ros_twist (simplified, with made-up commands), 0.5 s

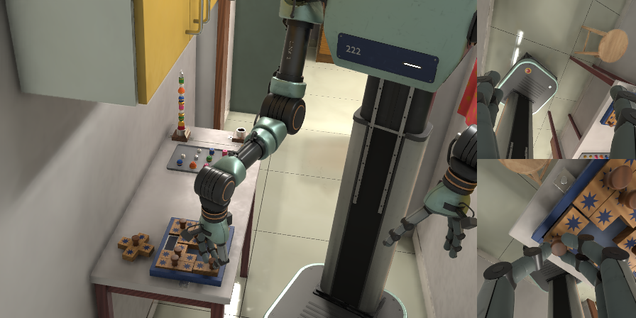R 459 -214 60, -6 -1 -100, -40 -92 3, 9, tips 0 -13 145, 12 14 146, -12 12 146. L 343 216 257, 15 -17 -97, 64 -73 22, 126, tips 0 75 145, 12 -74 147, -12 -74 147. Base. Camera 1248 294 961, -73 -42 -54, -53 84 6

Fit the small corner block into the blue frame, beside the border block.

right_twist: {linear: {x: 0.002, y: 0.002, z: -0.012}, angular: {x: 0.00, y: 0.00, z: 0.00}}
right_gripper: {position: 0.000}
right_thumb: {thumb_x: 0.000, thumb_y: 0.000, thumb_z: 0.000}
right_index: {index_x: 0.000, index_y: 0.000, index_z: 0.000}
right_middle: {middle_x: 0.000, middle_y: 0.000, middle_z: 0.000}
left_twist: {linear: {x: 0.000, y: 0.000, z: 0.000}, angular: {x: 0.00, y: 0.00, z: 0.00}}
left_gripper: {position: 0.126}
left_thumb: {thumb_x: 0.000, thumb_y: 0.000, thumb_z: 0.000}
left_index: {index_x: 0.000, index_y: 0.000, index_z: 0.000}
left_middle: {middle_x: 0.000, middle_y: 0.000, middle_z: 0.000}
cmd_vel: {linear: {x: 0.000, y: 0.000}, angular: {z: 0.000}}
